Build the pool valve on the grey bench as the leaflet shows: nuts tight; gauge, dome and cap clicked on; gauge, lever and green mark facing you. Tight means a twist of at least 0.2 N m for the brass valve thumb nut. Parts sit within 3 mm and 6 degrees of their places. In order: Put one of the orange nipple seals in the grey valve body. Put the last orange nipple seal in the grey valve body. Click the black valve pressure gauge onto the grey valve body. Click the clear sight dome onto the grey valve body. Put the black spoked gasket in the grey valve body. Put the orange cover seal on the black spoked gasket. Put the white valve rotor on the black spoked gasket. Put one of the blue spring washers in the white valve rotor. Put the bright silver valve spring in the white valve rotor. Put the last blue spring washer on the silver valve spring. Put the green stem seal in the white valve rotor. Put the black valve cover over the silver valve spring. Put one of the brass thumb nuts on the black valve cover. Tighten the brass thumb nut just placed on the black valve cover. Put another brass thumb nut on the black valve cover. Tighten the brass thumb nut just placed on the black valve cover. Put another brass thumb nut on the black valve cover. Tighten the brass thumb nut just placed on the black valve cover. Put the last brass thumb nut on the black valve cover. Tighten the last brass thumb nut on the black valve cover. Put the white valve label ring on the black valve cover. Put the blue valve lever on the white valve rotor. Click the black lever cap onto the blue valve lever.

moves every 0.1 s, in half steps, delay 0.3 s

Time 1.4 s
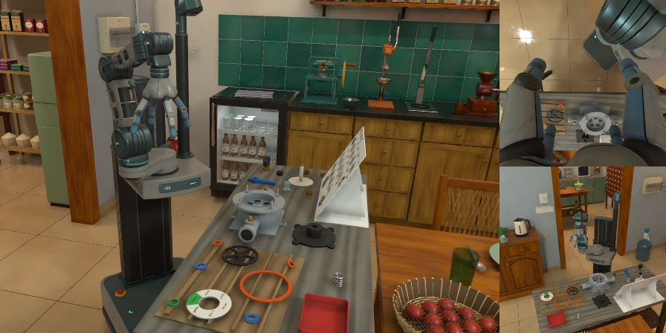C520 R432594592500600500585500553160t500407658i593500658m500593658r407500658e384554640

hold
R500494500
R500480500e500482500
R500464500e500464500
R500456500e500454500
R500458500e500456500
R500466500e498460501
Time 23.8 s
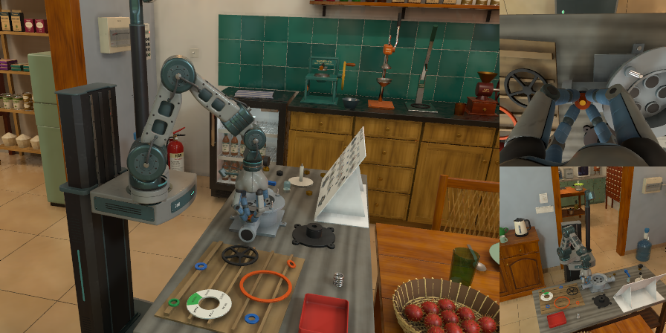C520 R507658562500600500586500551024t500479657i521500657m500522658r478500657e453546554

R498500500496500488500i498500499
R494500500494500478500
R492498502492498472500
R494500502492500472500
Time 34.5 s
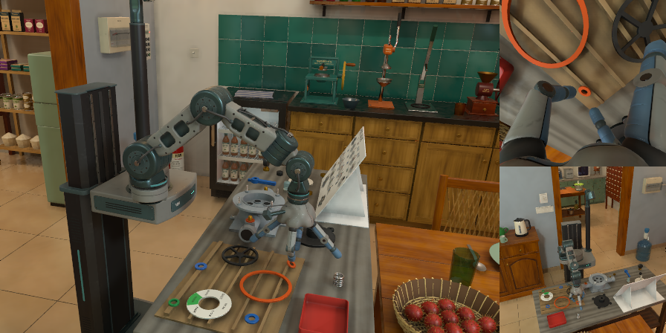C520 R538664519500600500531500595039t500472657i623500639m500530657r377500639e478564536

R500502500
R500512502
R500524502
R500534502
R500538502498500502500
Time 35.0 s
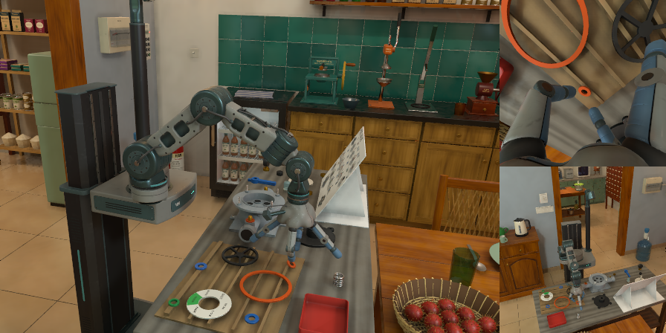C520 R538665519500600500531500595040t500471657i624500638m500529657r376500638e478564536

R500530500
R500518500
R500508500
hold
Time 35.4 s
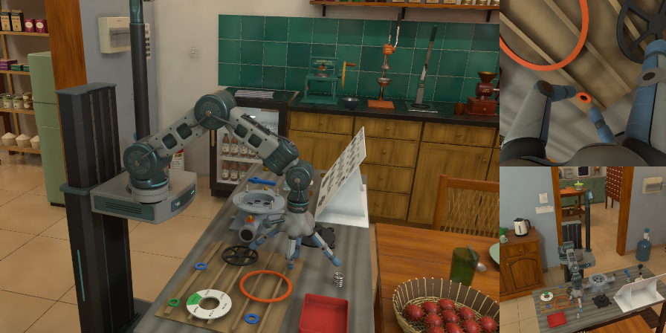C520 R538672519499600500531500595040t500471657i624500638m500529657r376500638e480566536

hold
hold
hold
Rt500510500m500490500
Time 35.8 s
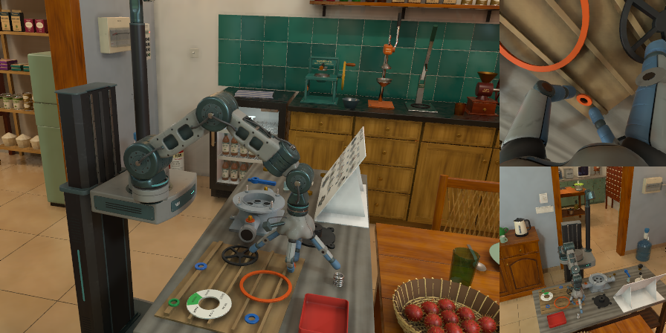C520 R538674519499600500531501595040t500471657i624500638m500529657r376500638e481568536

Rt500502499i498500502m500496499r501500501
Rt500503500i501500500m500497500r500500499
Rt500504500m500496500r500500499
Rt500503501i501500499m500497501r499500499
Rt500504500m500496500
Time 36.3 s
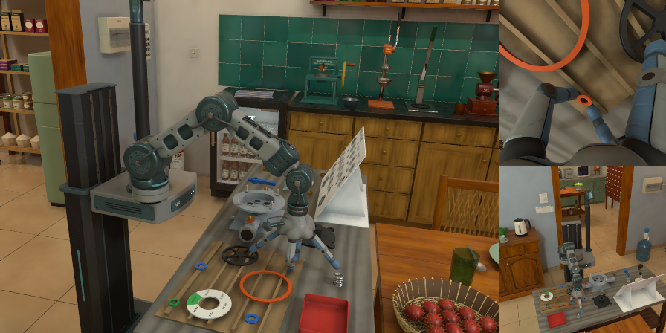C520 R538673519499600500531501595030t500476657i623500639m500524657r376500638e481568536

Rt500501499m500499499
Rt500502499i496500504m500496498r504500504
Rt500502499i493500506r507500506
Rt500503499m500495498
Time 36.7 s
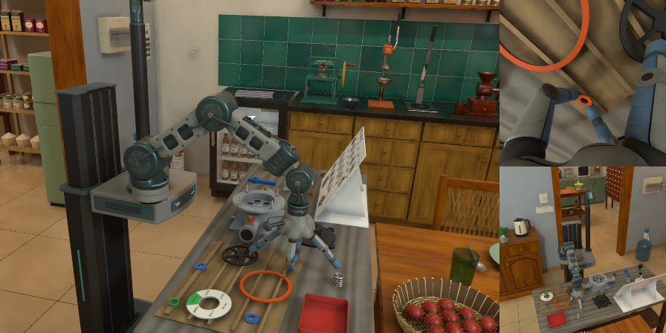C520 R538673519499600500531501595026t500478658i624500638m500522658r375500637e481567536

Ri495500504r505500504
Ri495500504r506500504
R502498498i495500504r506500504
R506496498i495500503r505500504
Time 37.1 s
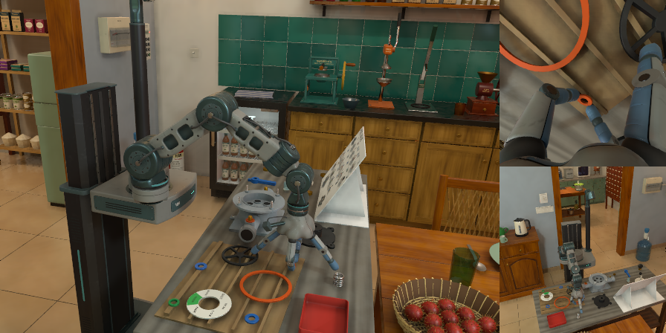C520 R538673519499600500531501595024t500479657i619500642m500521657r381500642e481568536

R512496496i497500502
R518500494
R516502496e504514498
R508502498
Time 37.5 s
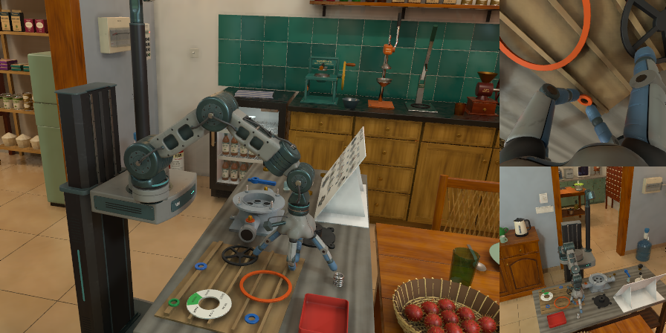C520 R539673519499600500531501595023t500479657i613500647m500521657r387500647e482568536

hold
hold
R500500500
Ri499500501m500498499
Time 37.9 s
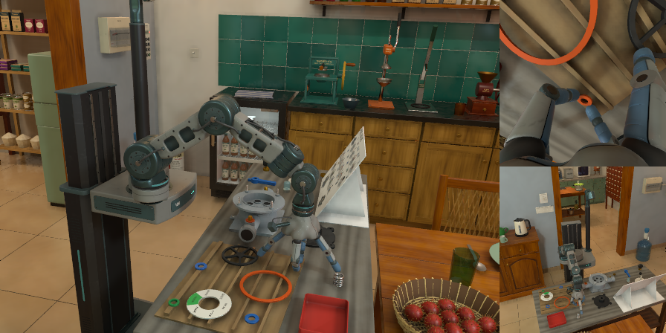C520 R541673518499600500531501595023t500479657i612500647m500521657r388500648e483570535

Rt500501500i499500500m500499500
Rt500499500i500500499m500501500
Rt500496500i501500500m500503500
Rt500494500m500505500
Rt500494500i506500496m500506500r494500496
Ri508500494r491500493
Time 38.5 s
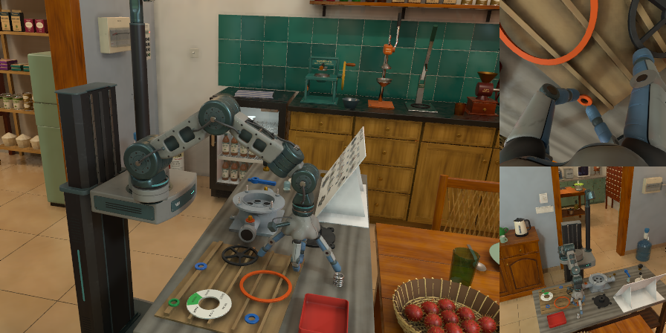C520 R541673518499600500531501595024t500479657i611500648m500522657r388500648e483570535

Ri506500495r491500492
Rt500499500i506500495r493500494
Ri505500496
Rr497500497
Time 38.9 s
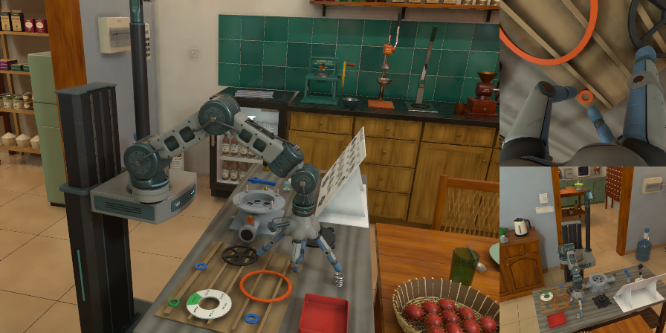C520 R541673518499600500531501595036t500472657i616500645m500527657r384500645e483570535

R494502502
R488502504
R490502502i501500499
R496504502
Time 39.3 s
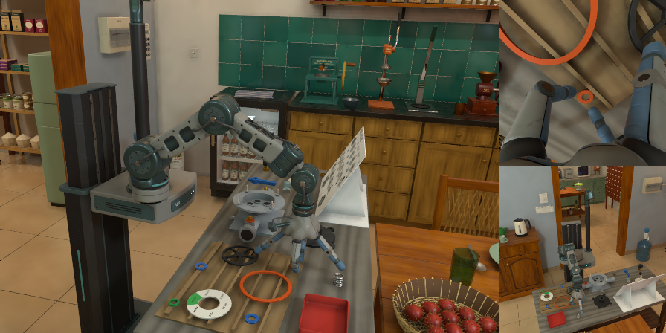C520 R541673518499600500531501595038t500471657i623500639m500528657r377500639e483570535

hold
hold
Rm500502501
hold
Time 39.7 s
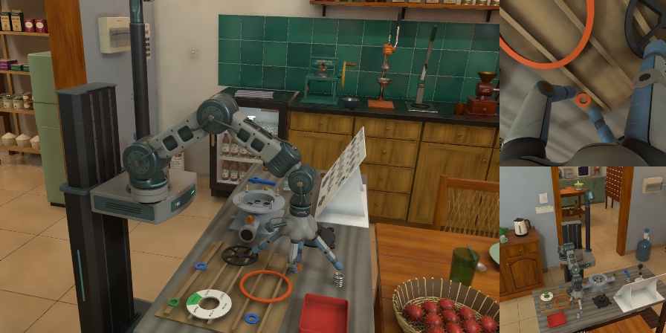C520 R540674518500600499531501595038t500471657i624500639m500528657r376500638e482569535

hold
R500500500
hold
Rm500503501
R500504500
hold
Rm500503502
hold
Rt500499501
R500504500500502500500m500504502
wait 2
Rt500505500m500496500
Rm500495500
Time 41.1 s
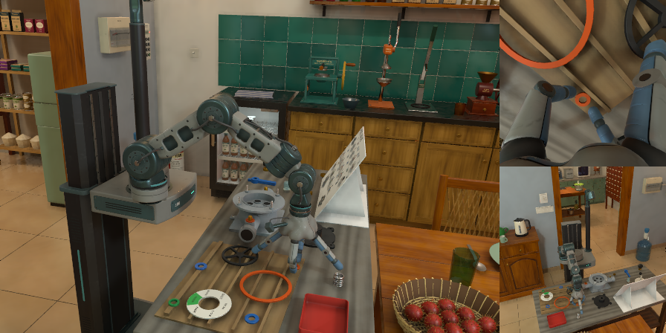C520 R540674519500600500532500595038t500471657i624500638m500528657r376500638e482569535

Rt500506500
Rt500506500m500494500
Rt500505500m500495500
Rt500506500m500495500
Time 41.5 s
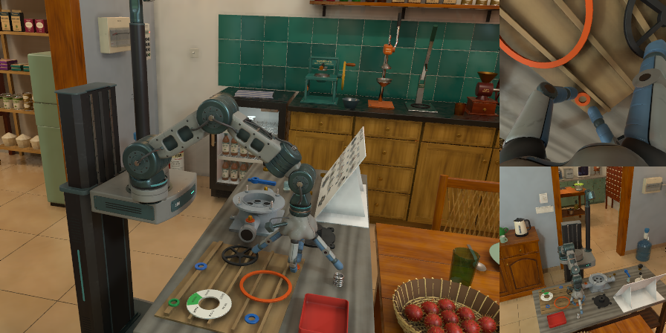C520 R540674519500600500532500595032t500475658i624500638m500526658r376500638e482569535

Rt500506500m500495500
Rt500505500m500495500
Rt500502499m500497499
Rt500506497i499500501m500491496r501500501
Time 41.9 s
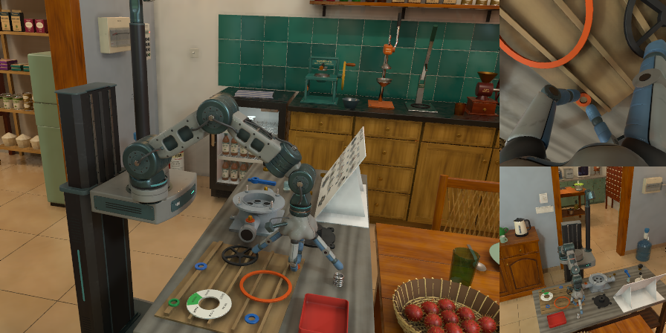C520 R540674519500600500532500595021t500481658i624500638m500521658r376500638e482569535

Rt500507496i496500504m500489495r504500504
Rt500508497i493500506m500489495r507500506
Rt500506497i493500506m500490495r507500506
Rt500507497i493500506m500489495r507500506
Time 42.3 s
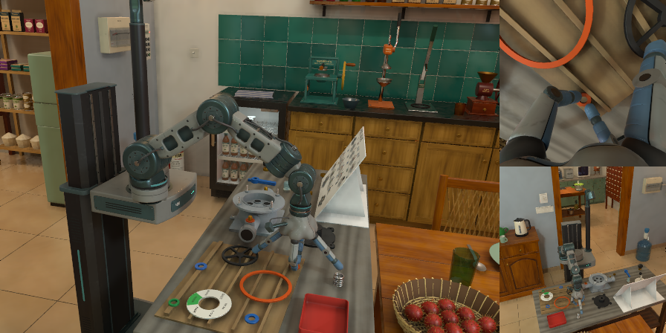C520 R540674519500600500532500595015t500484657i624500638m500518657r376500638e482569535

Ri493500505m500489495r507500505
Ri493500505r507500505
R498500500
R498494500i493500505r507500505
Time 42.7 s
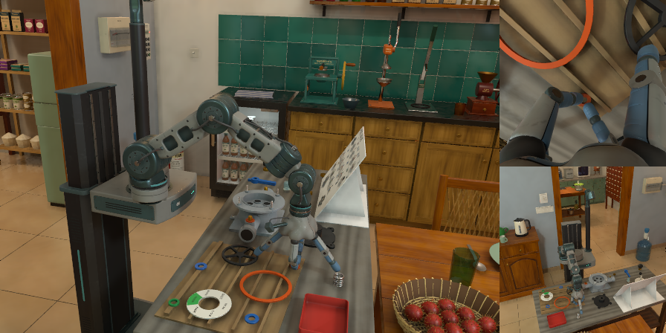C520 R540674519500600500532500595008t500488656i616500645m500514656r384500645e482569535

R500482500i493500505r507500504
R500464500
R500460500i499500500r501500500
R500466500i503500498r503500501
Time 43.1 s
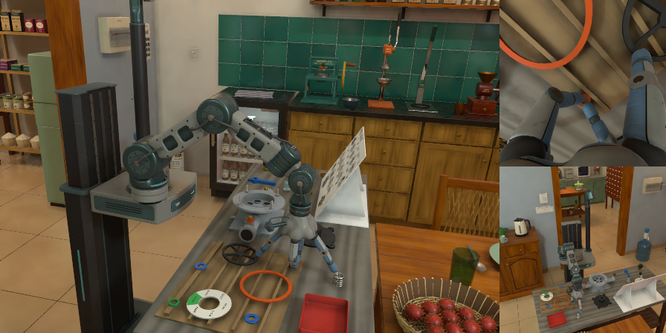C520 R540673519499600500532500595007t500488656i610500650m500514656r391500650e482569535

R500478500i503500498r505500502
Ri498500501r506500503
R500498498i498500501r506500503
hold
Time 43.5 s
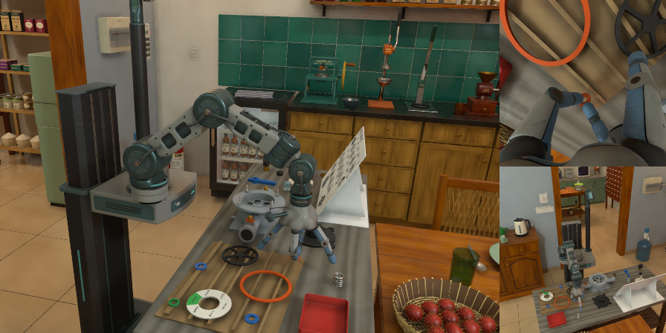C520 R540665519500600500532500595007t500488656i607500651m500514656r396500653e479565536

Ri498500501
R500498502i497500502
R500484504
R498468510
R496454530500504500500
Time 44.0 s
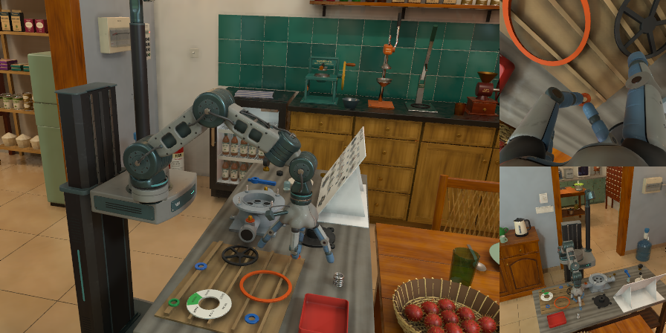C520 R540665518500600500532500595007t500488656i606500652m500514656r402500656e479565536

R490446554500510500500i501500499
R487448580500512500500
R483454596500516502500
R483462606500518502500i498500501
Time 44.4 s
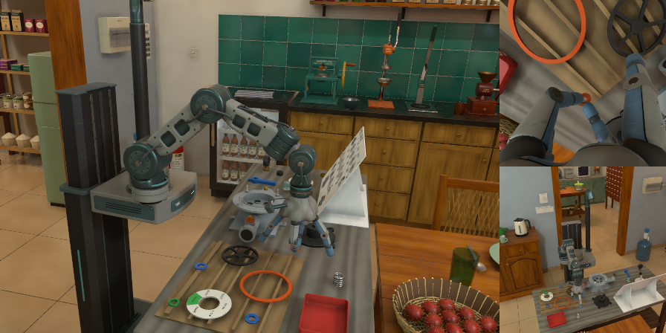C520 R539660520500600500532500595007t500488656i603500654m500514656r403500656e477562538

R483466608502520500500
R481470610502522500500
R481474610502522502500
R483478612500522502500e484490538
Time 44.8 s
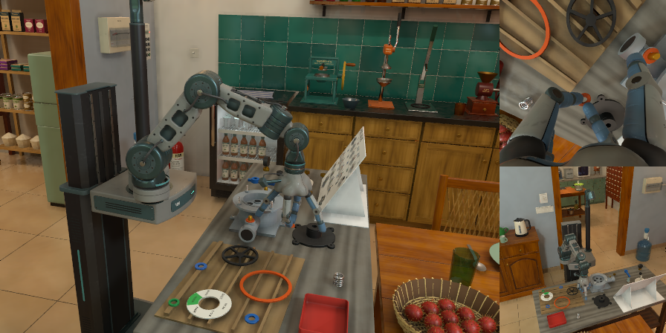C520 R536649540500600499544501590007t500488656i604500653m500514656r403500656e471554547

R483478612500522500500
R481478610502524500500
R481478612502524502500
R483480612502522502500
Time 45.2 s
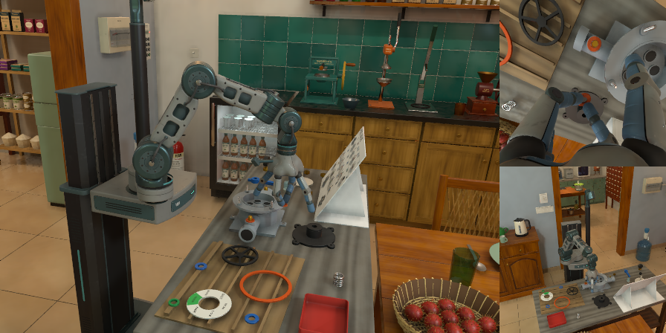C520 R532643564500600499558501582007t500488656i602500654m500514656r403500656e466549556

R481484612502522500500
R481490610502522500500
R483496608500520500500
R485506600500516500500
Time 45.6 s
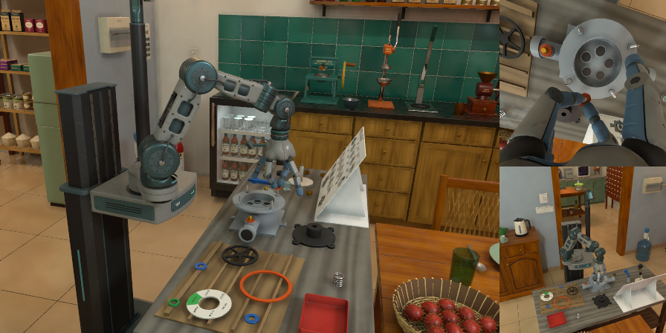C520 R528638588500600499571500570007t500488656i602500654m500514656r403500656e465548564

R485516588502514500500
R487530572502512500500
R491542556500510500500
R496550538500508500500e516524528
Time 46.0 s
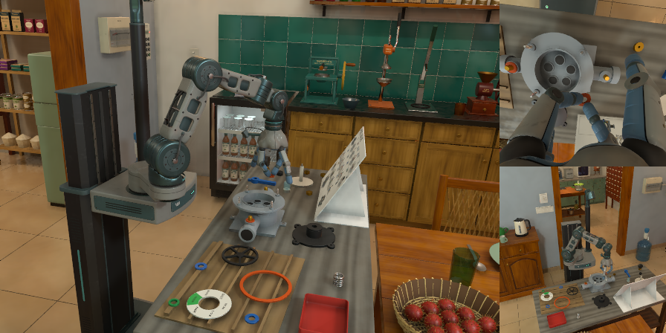C520 R525638610500600499581500559007t500488656i602500654m500514656r403500656e468548573

R496552520e512522518
R496540506502502500500
R500526502
R502512500
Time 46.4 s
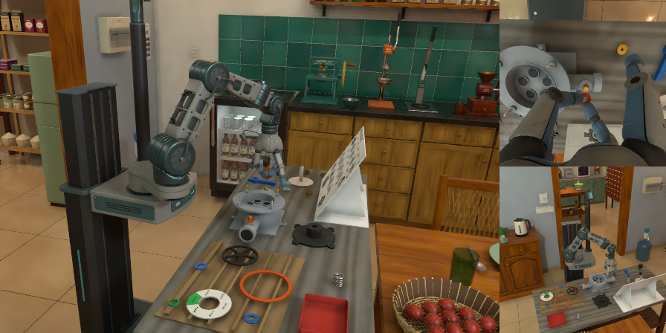C520 R523644622500600499585501553007t500488656i602500654m500514656r403500656e472551581

R500504498
hold
hold
hold
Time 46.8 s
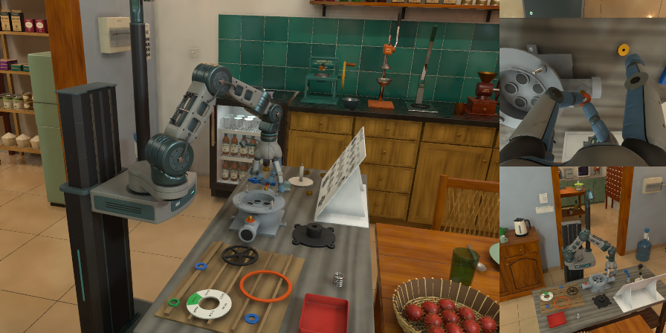C520 R522652624500600500586500551007t500488656i602500654m500514656r403500656e474553583

R498504496502500496500
R498510496502500492500
R498512498
R498512500
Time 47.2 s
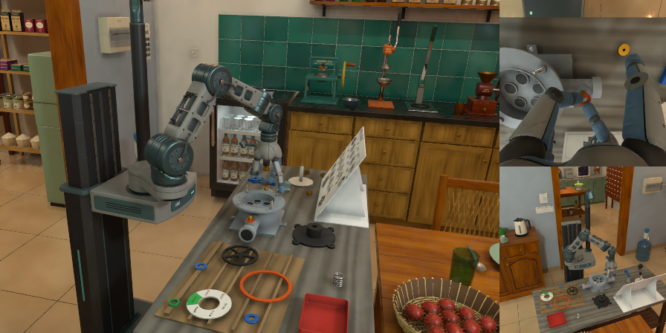C520 R522652624500600500586500551007t500488656i602500654m500514656r403500656e474553583

R498512500
R498510500
hold
R500506498502502500500
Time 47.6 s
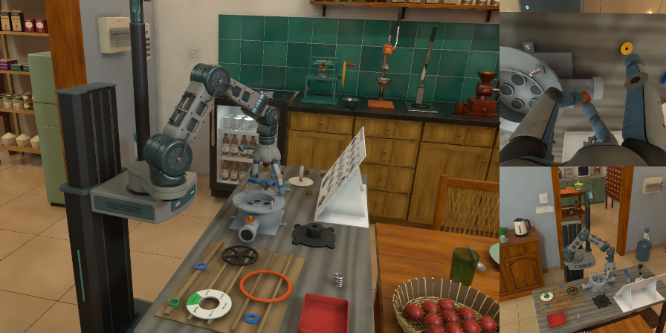C520 R522655624504600500585497552007t500488656i602500654m500514656r401500655e473553582

hold
hold
Ri499500500r502500501
Rt500503498i505500497m500494497r496500498
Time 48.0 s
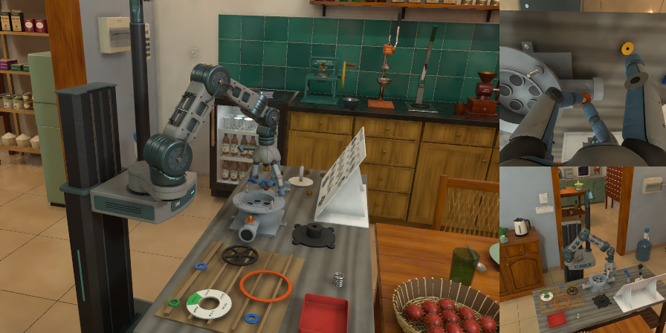C520 R522655624504600500585496552007t500488656i602500654m500513656r400500655e473553583

Rt500498500i513500492m500500499r485500491
R500508500502502502500t500495501i515500491m500505502r479500486
R502510500500502504500t500494502i514500490r482500487
R502510502500502506500i510500492m500507503r487500490
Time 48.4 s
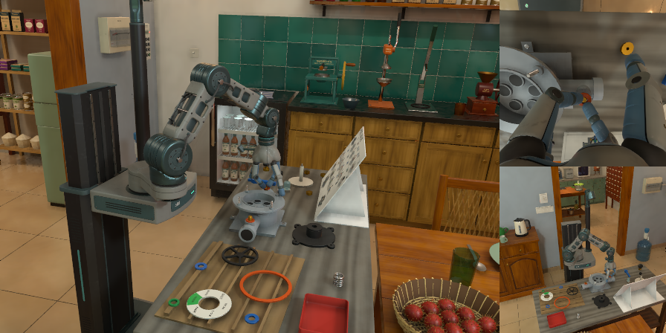C520 R522655624504600500585496552003t500488656i603500653m500510654r398500654e473553583

R502510504500502506500i507500494
Ri506500495
R500502500i504500496
Rm500499500
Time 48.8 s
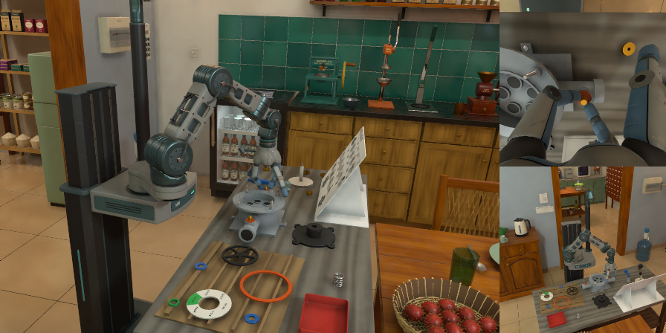C520 R522658624501600500586499551016t500482657i619500643m500517657r378500640e475555584

Rm500499500
hold
Rt500489500m500511500
hold
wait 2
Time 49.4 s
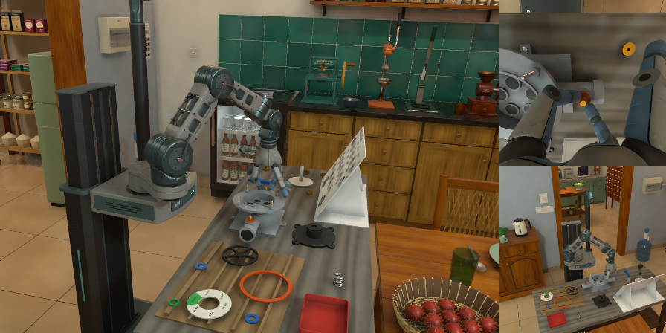C520 R522658624500600500586500551017t500482657i624500638m500518657r376500638e476555584

hold
hold
hold
hold
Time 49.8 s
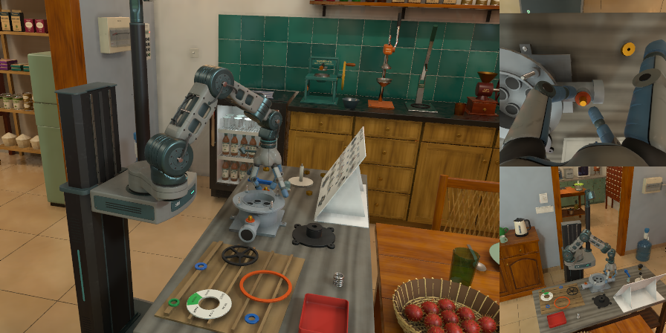C520 R522658624500600500586500551039t500471657i624500638m500529657r376500638e476555584

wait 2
R500488500
R500474500
R500454500
R500442500
R500448500
R500464500
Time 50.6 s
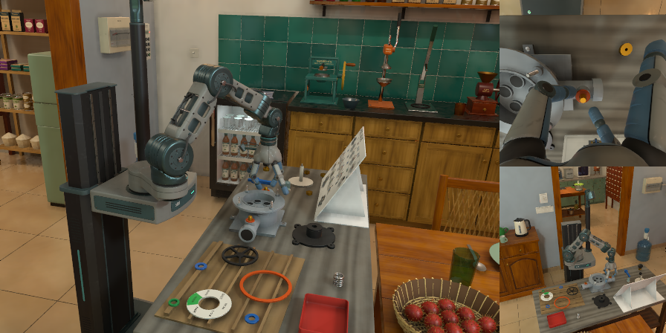C520 R522654624500600500586500551039t500471657i624500638m500529657r376500638e475554583

R500482500
hold
hold
hold
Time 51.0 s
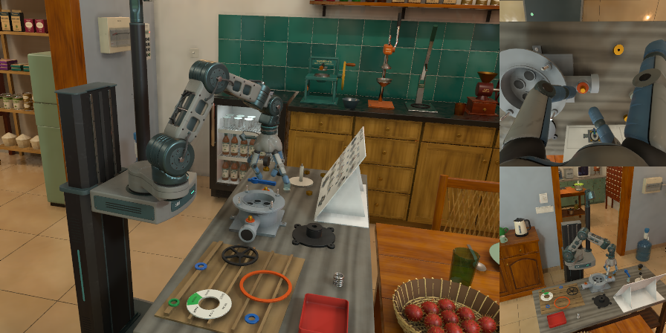C520 R522645624500600500586499551039t500471657i624500638m500529657r376500638e472551581

Rt500497501i499500501m500503501r502500501
Rt500481505i492500507m500519505r509500507
Rt500461506i481500514m500542506r519500514
Rt500448501i474500517m500556501r526500517
Rt500454495i476500513m500549495r524500513
Rt500471494r516500508
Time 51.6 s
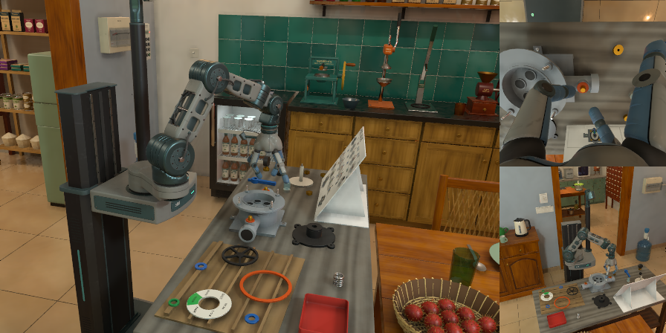C520 R522645624500600500586500551047t500467659i622500640m500533659r378500640e472551581

hold
hold
Ri499500501
R500500508t500512500i487500501m500488500r513500501
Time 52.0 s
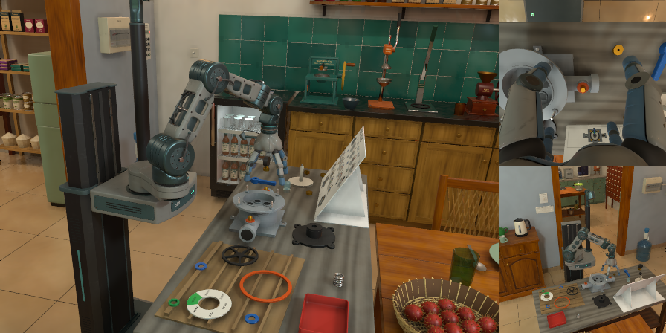C520 R522645624500600500586500551158t500411659i596500656m500588659r404500656e472551581

R502502524500498500500t500512500r512500500
R504502550500496500500t500511500m500488500r511500500
R505504578500490500500t500510499i491500499m500490499r510500499
R505506600500484500500t500510499i490500499m500489499r511500499
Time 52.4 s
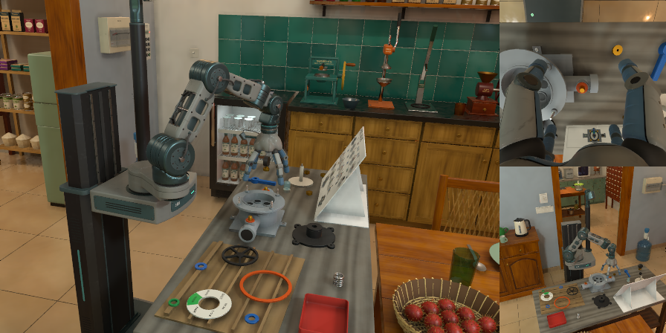C520 R522645625500600500586500551156t500413658i588500658m500588658r412500658e472551581

R507506608500482500500t500510500i490500500m500489500r511500500
R507506610500480500500t500512500i489500500m500488500r512500500
R505506608500478498500t500512500i488500500m500487500r512500500e525536574
R505506610502474498500t500511500i489500500m500488500r512500500
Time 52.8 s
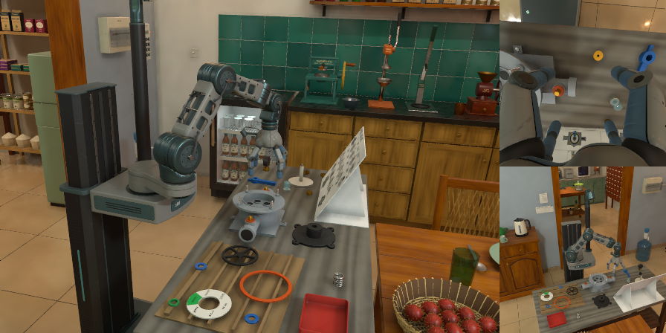C520 R523646643500600500581500558128t500427657i575500658m500574657r426500657e477554591

R505504608502474500500t500512500i489500500m500488500r512500500
R507506610500474500500t500512500i489500500m500488500r512500500
R507506610500474498500t500512500i489500500m500488500r512500500
R505506610502474498500t500511500i488500500m500488500r512500500
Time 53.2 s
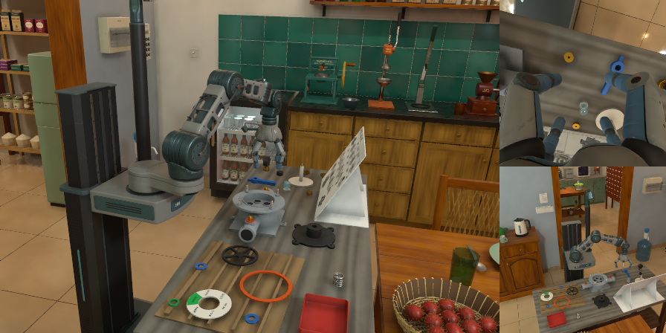C520 R525647666500600500570500571101t500440658i562500658m500560657r439500658e484561607

R505506608502474498500t500505500i488500500m500495500r506500500
R507508608502476498500t500505500i494500500m500495500r505500500
R505508610502478500500i494500500m500497500r504500500
R505508606502480500500t500504499i496500499m500494499r506500499
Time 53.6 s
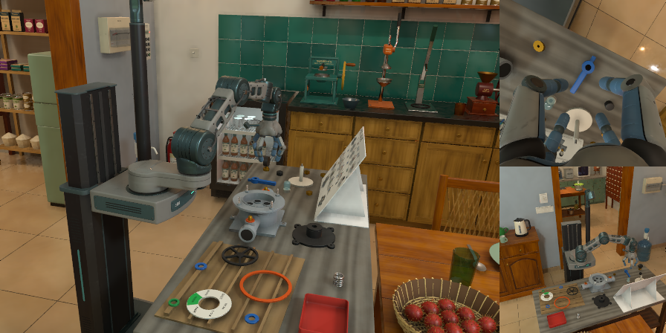C520 R526648689499600500555501583073t500454658i550500658m500547658r452500658e489569627

R507510602500482498500t500501500i497500500m500498500r503500500
R505512588500486498500
R503514572502490498500
R504514548
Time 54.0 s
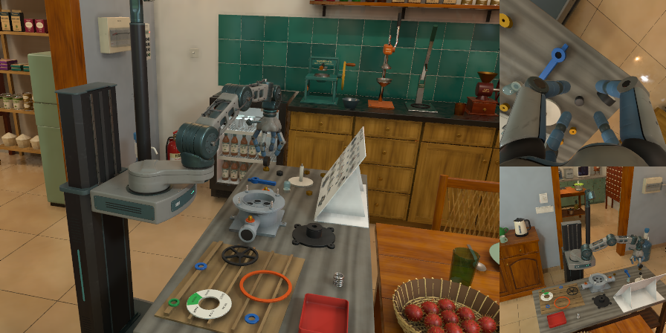C520 R528650712499600500541501591065t500458657i543500658m500542657r457500657e492579647

R504512526502498498500
R502510512
hold
hold
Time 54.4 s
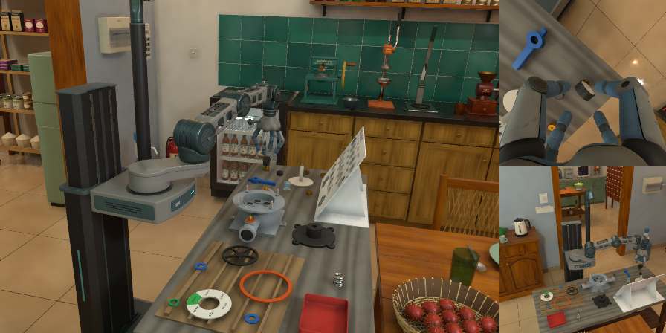C520 R528653726499600500535500594066t500458658i542500658m500542657r458500658e491588663

hold
hold
hold
R500514500
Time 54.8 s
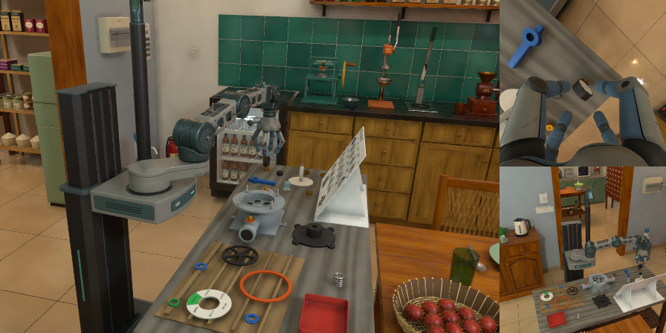C520 R529653726500600500535500594066t500458658i542500658m500542657r458500658e491590665

R500530500
R500544500498502500500e500526504
R500548500
R498540500500500500500
R500524500
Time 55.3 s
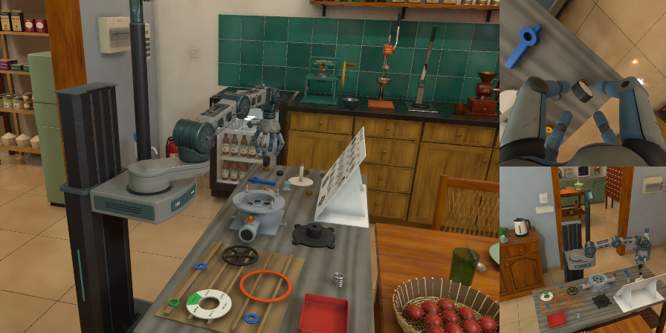C520 R528657727500600500535500594066t500458658i542500658m500542657r458500658e491591665

R500510500
hold
hold
hold
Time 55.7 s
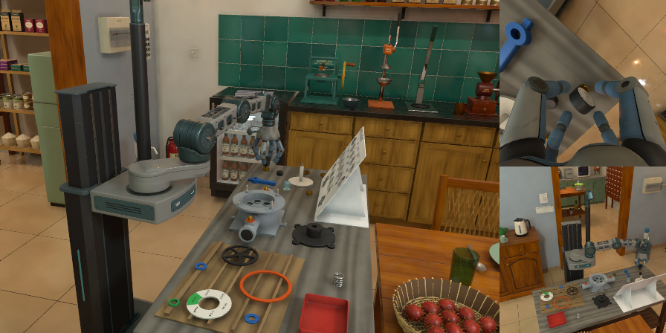C520 R528665727500600499535501594066t500458658i542500658m500542657r458500658e491595665

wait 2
Rt500505500i494500500m500495500r505500500
hold
Rt500505500i494500500m500495500r505500500
Rt500505500i494500500m500495500r505500500
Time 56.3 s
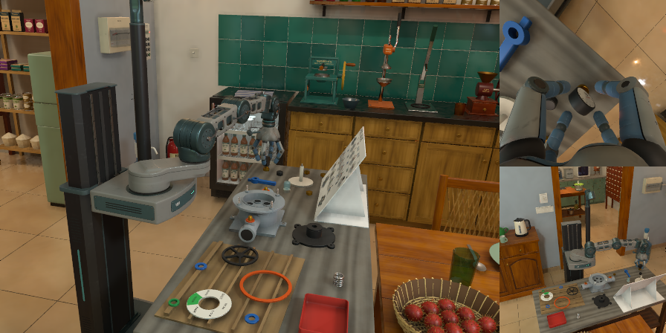C520 R528665727500600500535500594066t500458658i542500658m500542657r458500658e491595665

Rt500505500i494500500m500495500r505500500
Rt500505500i494500500m500495500r505500500
Rt500506500i494500500m500495500r505500500
Rt500500499i494500500m500495500r505500500
